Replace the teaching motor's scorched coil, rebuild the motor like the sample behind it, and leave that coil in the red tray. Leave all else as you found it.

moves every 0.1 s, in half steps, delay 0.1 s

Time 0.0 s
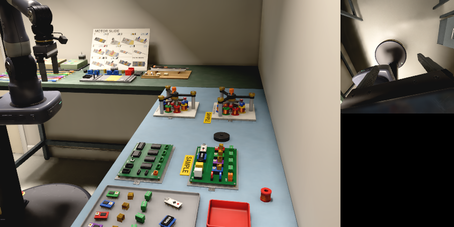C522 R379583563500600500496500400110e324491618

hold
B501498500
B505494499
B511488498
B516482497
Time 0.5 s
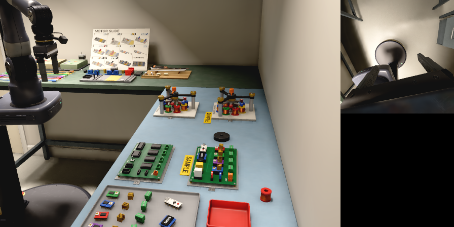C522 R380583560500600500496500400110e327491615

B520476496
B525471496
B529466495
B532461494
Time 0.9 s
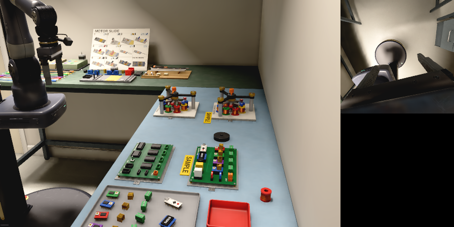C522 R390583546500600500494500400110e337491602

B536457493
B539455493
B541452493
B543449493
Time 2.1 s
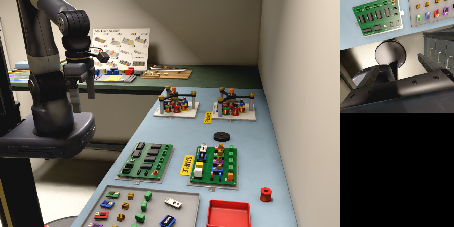C522 R436583471500600501487501401110e387491531

B534460494
B530465494
B526470495
B521476496
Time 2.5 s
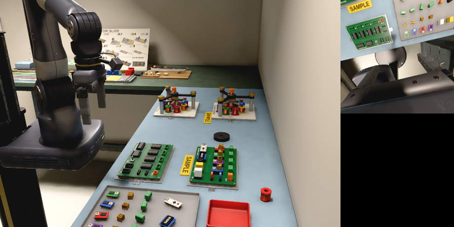C522 R446583453500600501486501401110e398491514

B516481497
B511487498
B506493499
hold
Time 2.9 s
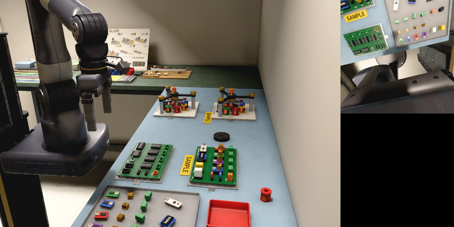C522 R450583445500600501485501401110e402491507

hold
hold
hold
R505502519500508500460
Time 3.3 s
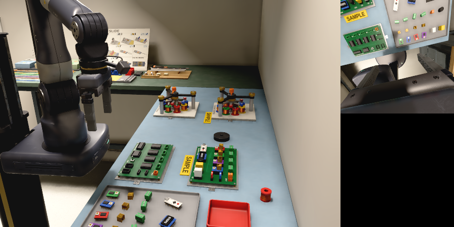C522 R450583446500600500485500401110e402491507

R511504543500518500460
R518508568498526501460
R523510587500534500460
R527512601500538500460
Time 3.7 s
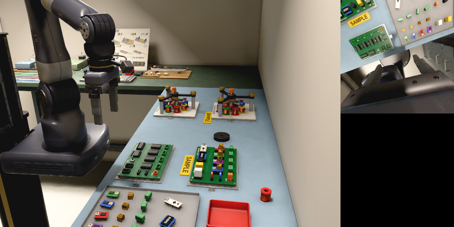C522 R454584460500600500466500406078e396492511

R529514608500538500460
R530514614501538498464
R530512614501538498500
R530512614502538499500
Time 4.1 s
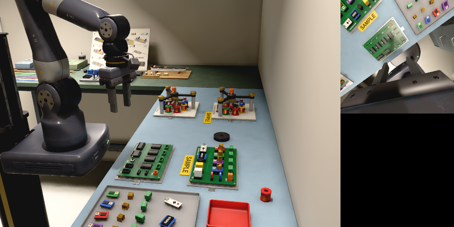C522 R460587484500600499441499420042e388493510

R530514614502538499500
R530514614503538497500
R530514614503538497500
R530512614502538499500
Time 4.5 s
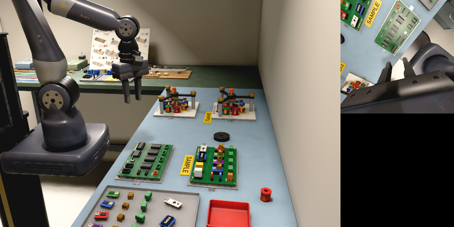C522 R466590509500600499420499440033e392492503

R532512614502538499500
R530514614504538499500
R530514614504538499500
R530512612502538499500
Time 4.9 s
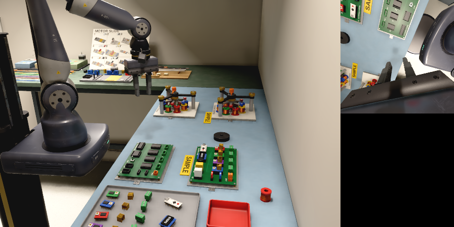C522 R472593534500600499406500465033e406491505

R531514616502540499500
R530514612502538499500
R532512612502538499500
R532512612502538499500
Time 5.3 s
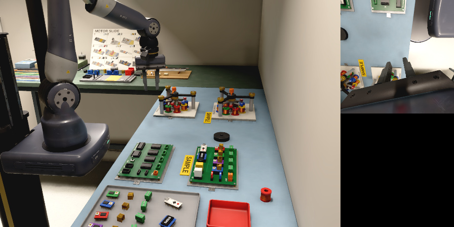C522 R479596559500600499400500494033e421493517

R529514608502538499500
R524512591502538499500
R519508573502536499500
R514504554502530499500
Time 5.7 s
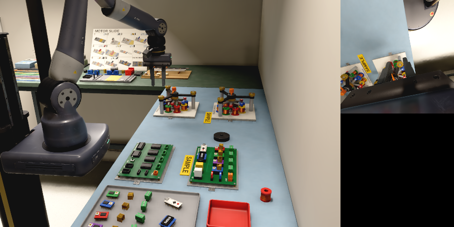C522 R484599580499600499403500522033e431499529

R510504539502522499500
R505502519
R503500505
hold
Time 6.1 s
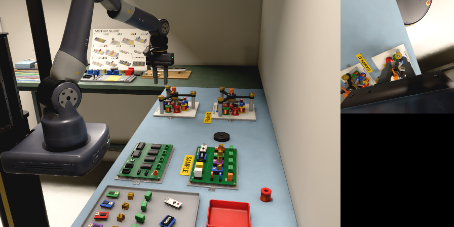C522 R485600585500600500405500532033e433501533

hold
hold
R498498499500502500500
R498502499
R498520499
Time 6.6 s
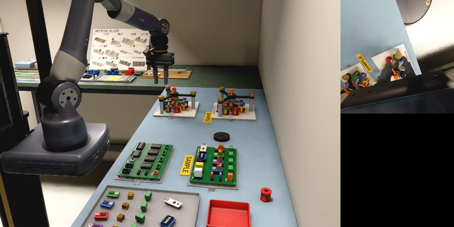C522 R485600585500600500405500533033e433501533

R498540501501498498500
R497556503
R495562503500498500500
R496554501
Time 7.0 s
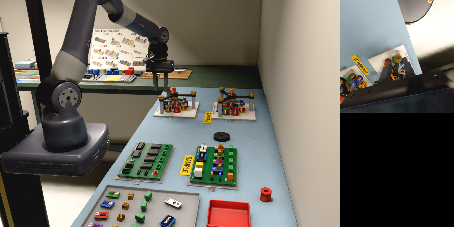C522 R485611586500600500405500532033e437503537

R498538501
R498520499
hold
R499498498
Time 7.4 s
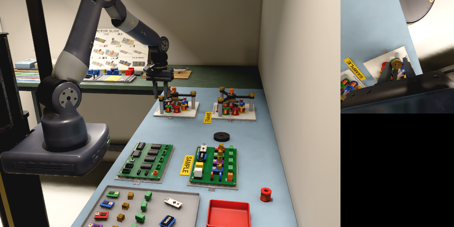C522 R485617586500600500405500531033e438505539

R499498498500500500467
hold
hold
hold
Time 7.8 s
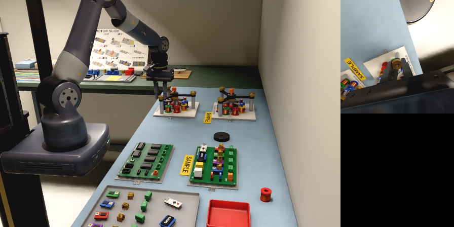C522 R485617586500600500405500531025e439505539

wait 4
R498498499
hold
hold
R495498497500450500500
R495498497500400500500
R495498497500384500500
R495498497500382500500
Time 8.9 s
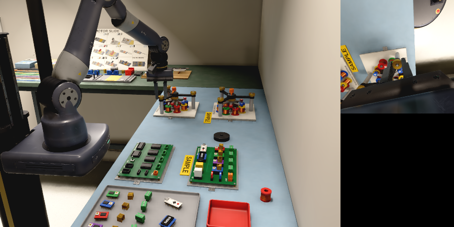C522 R485617586500600500401500484025e438505539

R495498497500382500500
R495498497498382501500
R495498497498382501500
R493498498498380501500
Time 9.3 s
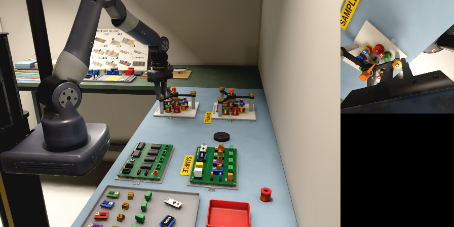C522 R485617586500600500450500414025e438505539

R493498496498380501500
R493498496498382501500
R493498496498382501500
R495498495498382501500
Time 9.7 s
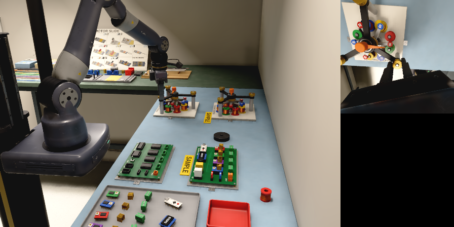C522 R485617586501600501536501407025e438505538

R495498495496382501500
R494498493496380501500
R494498493498380501500
R494498493498380499500
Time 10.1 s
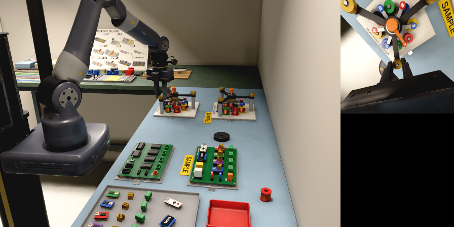C522 R485617586500600501595500470025e438505538

R495498495498382499500
R497498495498382499500
R497498495498382499500
R497498495498382499500
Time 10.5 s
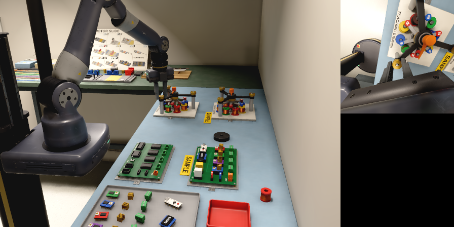C522 R485616586500600501583499555025e438505538

R497498495498380501500
R497498495498382501500
R497498495498380501500
R497498497498390501500
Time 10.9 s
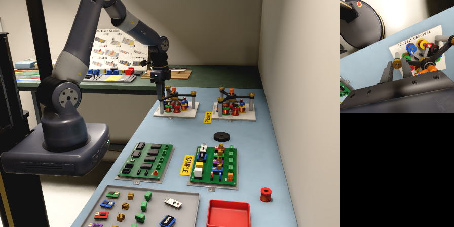C522 R485616586500600501509499600025e438505538

R497498497498430501500
R497498497498482501510
R497498497498544501509
R497498497500594500500
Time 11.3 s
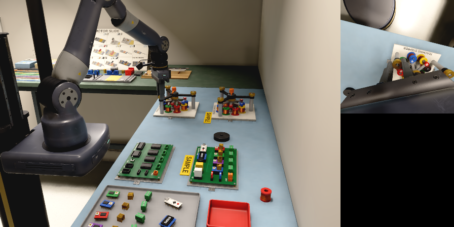C522 R484616586500600500475500597034e438505538

R499498498500614500500
R499498498500616500500
R499498498500616500500
R499498498500616500500
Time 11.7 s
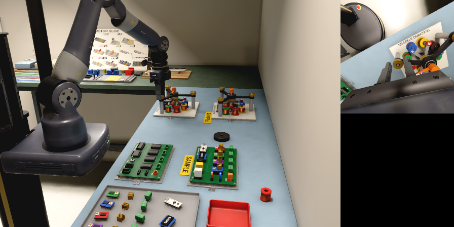C522 R484616586500600500556500583034e438505538

R499498498500618500500
R498500499500618500500
R498500499502618499500
R499498498502616499500
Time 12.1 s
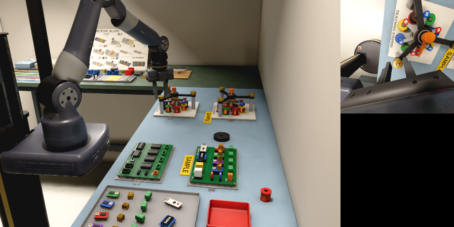C522 R484616586500600500600500508034e438505538

R499498498500616500500
R499498498500616500500
R499500498500616500500
R499498498502618499500
